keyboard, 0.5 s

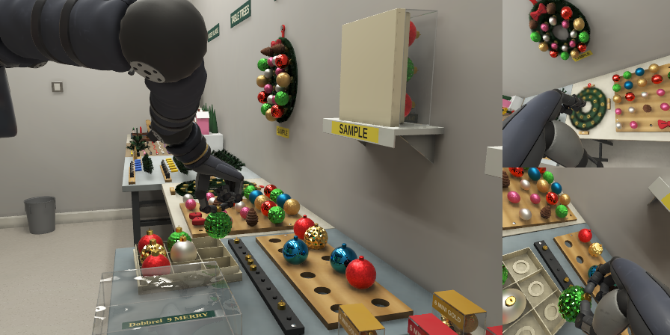R -65 251 861, 3 100 2, 76 -4 65, 2, tips 18 34 106, 19 58 108, 6 44 69, -10 41 61, -21 40 55. L -292 -51 1285, 0 100 0, -73 0 -69, 96, tips 15 12 123, 21 -106 124, 4 -106 125, -13 -107 122, -28 -104 102. Base. Camera 377, 0 18 98, 100 0 0

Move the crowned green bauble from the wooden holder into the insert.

R> a53 f41 s15 x2
